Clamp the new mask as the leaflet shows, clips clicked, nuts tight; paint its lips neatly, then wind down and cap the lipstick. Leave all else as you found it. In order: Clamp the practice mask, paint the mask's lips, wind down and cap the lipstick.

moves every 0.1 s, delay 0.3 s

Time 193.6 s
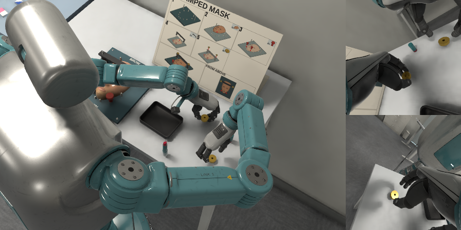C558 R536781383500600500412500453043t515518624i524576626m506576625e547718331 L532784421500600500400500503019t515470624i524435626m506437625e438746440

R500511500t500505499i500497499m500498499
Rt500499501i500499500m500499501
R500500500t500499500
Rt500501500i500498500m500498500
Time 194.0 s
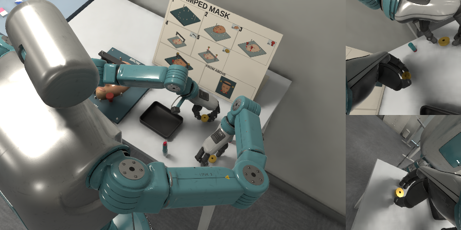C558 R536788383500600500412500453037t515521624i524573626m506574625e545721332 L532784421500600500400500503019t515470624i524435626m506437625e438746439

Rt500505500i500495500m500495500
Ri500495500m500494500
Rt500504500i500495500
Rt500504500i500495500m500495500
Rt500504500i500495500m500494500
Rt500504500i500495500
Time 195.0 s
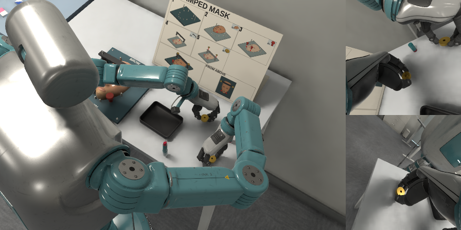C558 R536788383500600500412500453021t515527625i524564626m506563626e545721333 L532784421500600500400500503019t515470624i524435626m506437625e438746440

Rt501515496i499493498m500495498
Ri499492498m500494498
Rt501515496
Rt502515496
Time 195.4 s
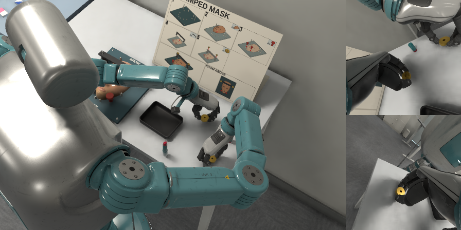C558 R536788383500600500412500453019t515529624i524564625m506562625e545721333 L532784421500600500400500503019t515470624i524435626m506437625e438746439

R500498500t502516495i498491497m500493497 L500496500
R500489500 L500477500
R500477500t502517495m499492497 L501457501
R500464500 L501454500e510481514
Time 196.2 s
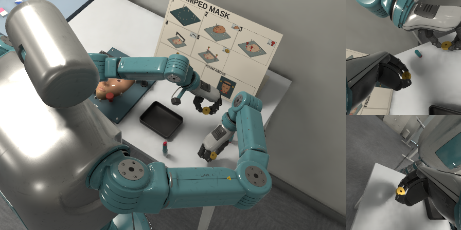C558 R536779383501600500412501453019t515529624i524564625m506562625e547718331 L532770421500600500400500503019t515470624i524435626m506437625e441741443

Rm500491496 L500500500
R500500500i498488496
hold
hold
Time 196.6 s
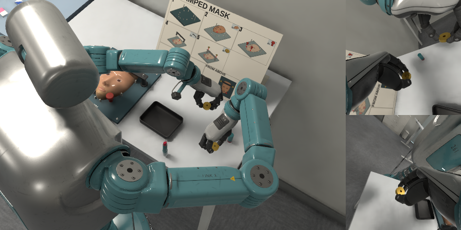C558 R536765383501600500412501453018t515530624i524564626m506562625e549712329 L532765421500600500400500503019t515470624i524436626m506437625e442737446

hold
B499504500
B497513500
B494526500
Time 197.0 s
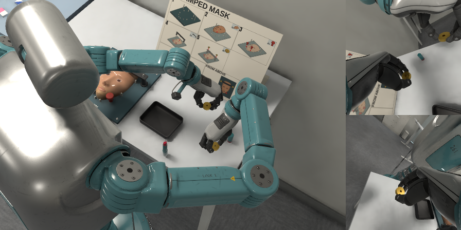C558 R536765383500600500412500453018t516529624i524564625m506561625e549712330 L532765421500600500400500503019t515470624i524436626m506437625e442737446

B492539499
B490549499
B488556500
B487559500
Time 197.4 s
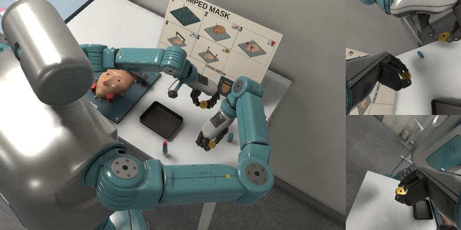C558 R530766387500600500412500453018t516529624i524564625m506561625e540712335 L526766425499600500400499503019t515470624i524436626m506437625e434737452

B487558499
B488554499
B490547499
Rt501520493m500492497 B492537500
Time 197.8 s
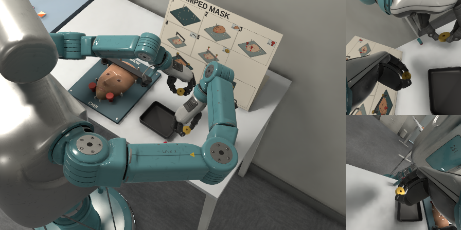C558 R508765402500600500412500453018t516529624i524564625m506561625e518712350 L504765440500600500400500503019t515470624i524436626m506437625e412737466

B494524500
B497511500
hold
hold
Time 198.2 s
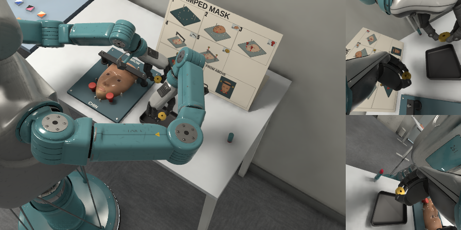C558 R493765412501600500412500453018t516529624i524564625m506561625e506712358 L489765450500600500400500503019t515470624i524436626m506437625e400737475

hold
hold
hold
hold
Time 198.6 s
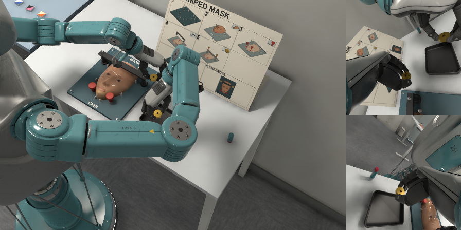C558 R491765413500600500412500453018t515529624i524564625m506562625e504712360 L487766451500600500400500503019t515470624i524436626m506437625e398737476

R497500511500502500500 L491500507500495500500
R493500525500504500500 L480500515500488500500
R488499540500506500500 L468500524500481500500
R485499549500507500500 L461500531500476500500
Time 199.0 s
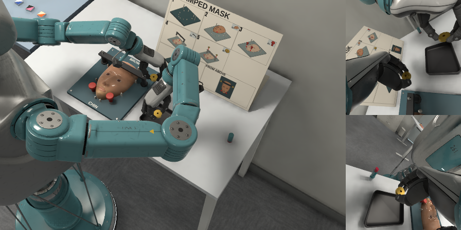C558 R491765413500600500412500453018t515529624i524564625m506562625e504712360 L487765451500600500400500503019t515470624i524436626m506437625e398737476

R484500553500508500500 L456500534500473500500
R484500554501508500500 L455500535500472500500
R485500555501509499500e478494548 L455500535500472500500
R485501553501510499500e475492547 L455500534500472501500
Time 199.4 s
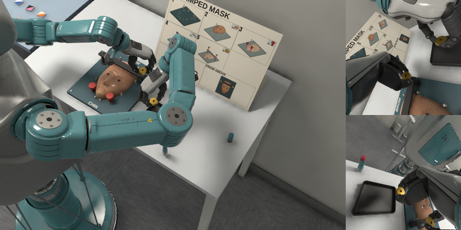C558 R486765431500600499408500462018t515529624i524564625m506562625e499714378 L473765463500600500404500473019t515470624i524436626m506437625e384745482

R487504545501508499500 L454500535500470501500
R490507534501505500500 L455501534501468501500
R495505519 L462505528501474501500e477504504
R499502507 L472507522500484501500
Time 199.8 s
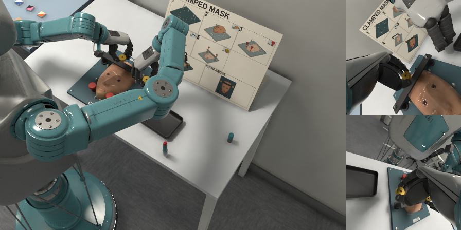C558 R480766451500600500404500473018t515529624i524564625m506562625e491712394 L456765475501600499419500441019t515470624i524436626m506437625e374748485

L485505513500492501500
hold
hold
L500500500
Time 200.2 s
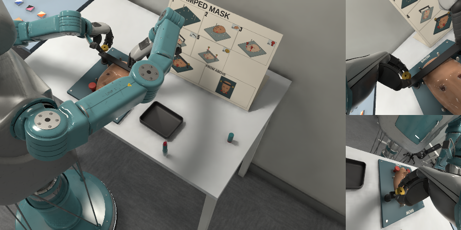C558 R478768461500600500403500477018t515529624i524564625m506562625e483711404 L439767488501600500447500415019t515470624i524436626m506437625e362751487

L499501500
R500503501 L498504498
R500507501 L498507497
R501508501 L499508499
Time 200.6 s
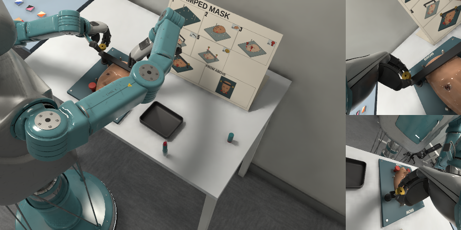C558 R478768461500600500403500477018t515529624i524564625m506562625e483711404 L439768489500600500448500415019t515470624i524436626m506437625e362751487

R501506501 L500507500
R500504501 L500504500
R499502500 L499502500
R499502499 L499501500
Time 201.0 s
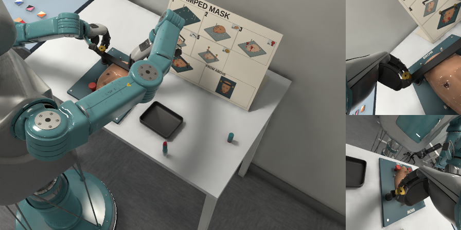C558 R478770461500600500403500477018t515529624i524564625m506562625e481712405 L438770488500600500448500415019t515470624i524436626m506437625e360752486

L499501499
R501501499 L500501499
R501501499t503520494 L501502499
R500502500 L501502499
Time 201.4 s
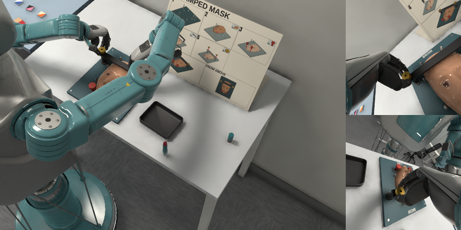C558 R478771461500600500403500477018t515529624i524564625m506562625e481713405 L438771488500600500448500415019t515470624i524436626m506437625e360752486

R500502501500504500500 L500503500500504500500
R500502501500522500500 L500502500500523500500t502482494i498514495m500508497
R500501500500542499500 L500501500500543500500
R500500500500553500500e536514443 L500501499500552500500
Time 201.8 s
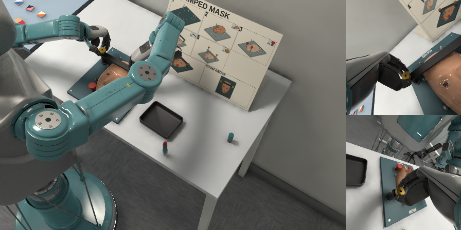C558 R478772461500600500403500477018t515529624i524564625m506562625e481713405 L438772488500600500448500415019t515470624i524435626m506437625e360752486

R500500500501551501500 L499500499499551500500
R500500499501533501500 L499500499499533500500
hold
R499500500
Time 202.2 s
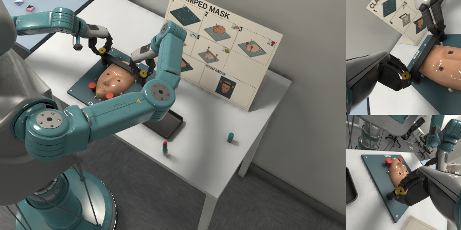C558 R478772461501600500404501528018t515529624i524563625m506562625e492718389 L438773488500600501413500452019t515470624i524436625m506437625e349746493

hold
Rt502516495i499492497m500494497 L500500499t502486496i498510497m500506498
R498500501t501505499i500497499m500498499 L503500500t501495499i499503499m500502499
R496500501t500499500i500501500m500501500 L505500501500501500500t500501500i500499500m500499500
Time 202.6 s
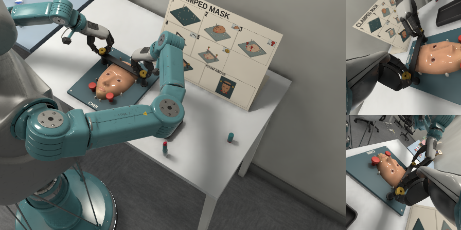C558 R478772461501600500416500554018t515529624i524563625m506562625e496719381 L438772488500600500402500479019t515470624i524436625m506437625e345742497

R495500502t500499500i500502500m500502500 L506500501i500498500m500498500
R495500502t500500499i500503500m500503500 L506500502t500500499i501497500m500497500
R490501499t501501499i500504500m500503500 L507500508t500499499i500496500m500497500
R484501497t501499499i500506500m500507500 L509500514t501500499i500494500m500494500
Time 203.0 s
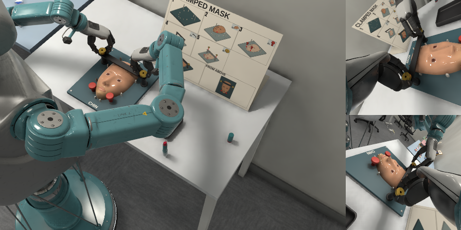C558 R477772461501600500416500554022t515525625i524563625m506562625e496719381 L439772489500600500402500480023t515474625i523436625m506437625e346742497

R481501499t502499499i500507500m500509500 L513500514t501500499i500493500m500492500
R482501505t502502499 L516499510i500495500
R486500511t501505499 L517499502t502495499
R492500515500500500500t499508499 L516499495t503493499
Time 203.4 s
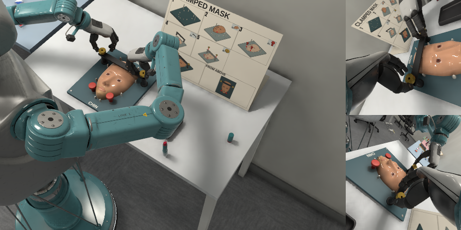C558 R472772461501600500416501554040t515515625i524570625m506569625e496720380 L442773492499600500402499480039t514484625i524429625m506431625e349741498

R500500517t496509499 L512500488t505492500
R507500516t492508500 L507500484t508493500
R514500511t490503500 L500501482t510497501
R518501504t491499501 L492502484t510503501
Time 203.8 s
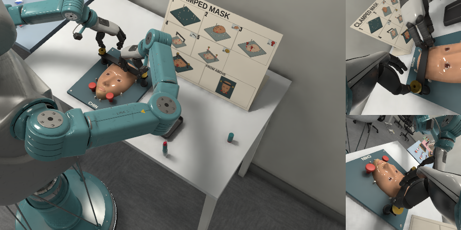C558 R468772465500600499416501554040t523518624i524573625m506573625e494720383 L448772493500600501402500480040t509481623i524427625m506427625e354742498

R517501496t493495501 L486502490t507506502
R514501490t496492501 L484502498t504508502
R508501485t499490501e508498486 L486501507t500509502
R502501483t502490501e509498484 L489501511t497508501
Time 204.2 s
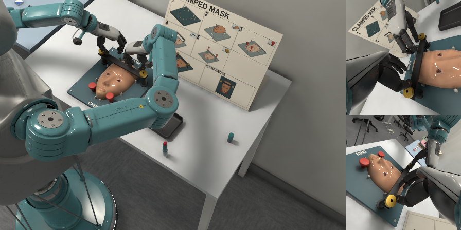C558 R474772468500600500416500554029t512528623i524573625m506573625e492719387 L446772486500600500402500480031t520473623i524427625m506427625e354744496

R494501485t506492501 L494500515
R488501489t508496501 L500500517t493504500
R485500497t509500501 L508500516t492500500
R484500503t508504501 L514500511t491496499
